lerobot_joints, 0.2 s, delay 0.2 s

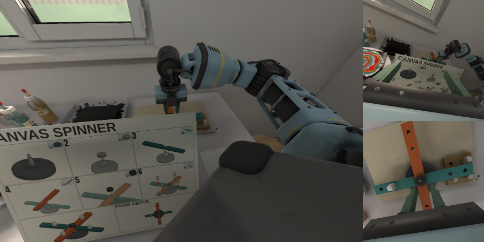R joints 123 56 -80 109 -96 100 86, 520 -305 113, 14 -10 -99, -56 -83 0, 33. L joints 102 43 -20 136 82 -83 -136, 432 125 351, 57 -72 -39, -71 -68 21, 110. Torso joints 325. Base. Head -43 43. Camera 201 -57 431, 53 -51 -68, -69 -73 0
{"right_j1.pos": 123.0, "right_j2.pos": 55.8, "right_j3.pos": -79.9, "right_j4.pos": 109.3, "right_j5.pos": -96.2, "right_j6.pos": 99.5, "right_j7.pos": 86.5, "right_grip.pos": 30, "left_j1.pos": 101.7, "left_j2.pos": 42.6, "left_j3.pos": -19.8, "left_j4.pos": 136.4, "left_j5.pos": 82.0, "left_j6.pos": -83.3, "left_j7.pos": -136.3, "left_grip.pos": 100, "t1.pos": 324.6, "forward.pos": 0.0, "left.pos": 0.0, "turn_left.pos": 0.0, "pan.pos": -43.5, "tilt.pos": 42.6}

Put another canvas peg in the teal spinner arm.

{"right_j1.pos": 123.3, "right_j2.pos": 72.7, "right_j3.pos": -83.3, "right_j4.pos": 127.4, "right_j5.pos": -102.2, "right_j6.pos": 95.3, "right_j7.pos": 87.5, "right_grip.pos": 30, "left_j1.pos": 102.2, "left_j2.pos": 42.5, "left_j3.pos": -19.9, "left_j4.pos": 136.2, "left_j5.pos": 82.2, "left_j6.pos": -83.6, "left_j7.pos": -136.1, "left_grip.pos": 100, "t1.pos": 322.6, "forward.pos": -0.2, "left.pos": 0.1, "turn_left.pos": 0.0, "pan.pos": -43.4, "tilt.pos": 42.6}
